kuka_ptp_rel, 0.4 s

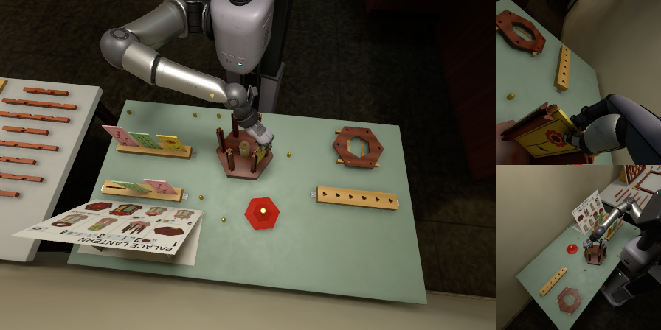R joints 106 13 76 117 -106 -42 41, 337 186 201, 2 2 -100, 29 96 2, 0, tips 14 32 105, 20 44 106, 6 45 106, -8 36 46. Torso joints 768. Base. Camera 662 250 865, -34 -12 -93, -36 93 1

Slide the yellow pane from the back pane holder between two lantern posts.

PTP_REL {A1 -0.70, A2 -0.31, A3 -1.07, A4 -0.13, A5 -1.73, A6 0.67, A7 0.90}
SET_thumb({thumb_x 1.4, thumb_y 0.8, thumb_z -0.7})
